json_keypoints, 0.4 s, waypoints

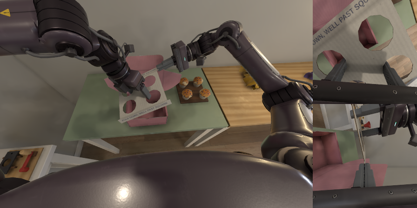R 504 -59 345, -13 93 -35, 7 37 93, 0. L 397 35 305, 4 -34 -94, -54 -80 27, 75. Base. Head -6 57. Camera 126 -7 645, 53 -5 -84, -10 -100 0
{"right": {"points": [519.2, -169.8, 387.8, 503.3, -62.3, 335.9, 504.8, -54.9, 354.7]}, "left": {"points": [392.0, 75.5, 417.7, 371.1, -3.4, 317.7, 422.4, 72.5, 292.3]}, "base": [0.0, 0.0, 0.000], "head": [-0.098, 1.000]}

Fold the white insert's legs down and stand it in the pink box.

{"right": {"points": [517.0, -172.3, 382.7, 495.5, -64.9, 332.8, 508.1, -57.8, 346.6]}, "left": {"points": [392.0, 75.4, 417.9, 374.0, 0.3, 316.7, 420.0, 68.4, 293.9]}, "base": [0.1, 0.1, 0.000]}
